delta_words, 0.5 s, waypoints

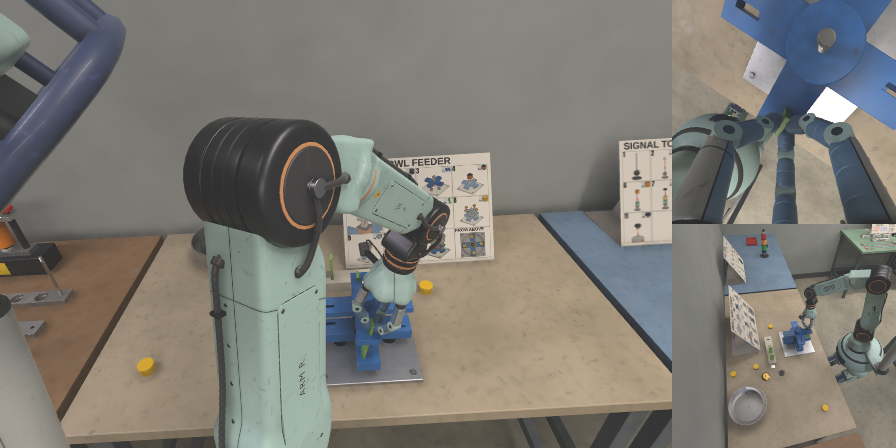R 45 575 533, -27 96 0, 96 27 3, 2, tips 0 -11 146, 6 6 144, -5 6 144. Base. Camera 718, -3 54 84, 100 5 0

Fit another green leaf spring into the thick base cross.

R left 1 down 4 tipaway 0 close 2t500513493i489492492m512491491 B500500500
